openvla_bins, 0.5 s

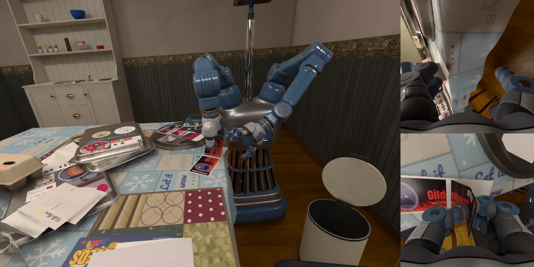R 51 32 670, 15 81 57, 33 -59 74, 0, tips 0 -7 106, 15 12 106, -15 9 109. L 155 53 758, -78 63 -1, 56 70 45, 89, tips 0 57 116, 15 -55 118, -15 -55 117. Camera 1092, -6 -92 -38

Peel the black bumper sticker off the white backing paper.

135 122 142 152 130 119 0 128 128 128 128 128 128 128 128 128 123 130 134 129 127 129 199 128 128 128 128 128 128 128 128 128
